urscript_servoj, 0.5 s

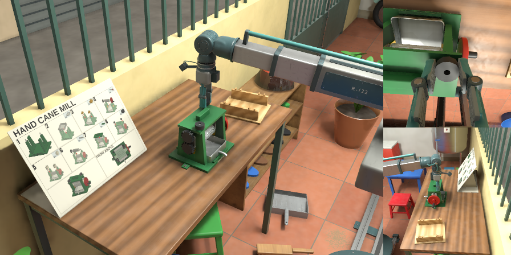R joints -10 96 114 114 1 -96 3, 722 122 176, 0 1 -100, 12 -99 -1, 31. Torso joints 637. Camera 77 1194 883, 46 -70 -55, -84 -55 0
servoj([-0.1758, 1.6819, 0.114, 0.114, 0.0094, -1.6831, 0.0576])
rq_move(172)
set_torso([0.637])

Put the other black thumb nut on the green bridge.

servoj([-0.1760, 1.6794, 0.113, 0.113, 0.0044, -1.6708, 1.3324])
rq_move(199)
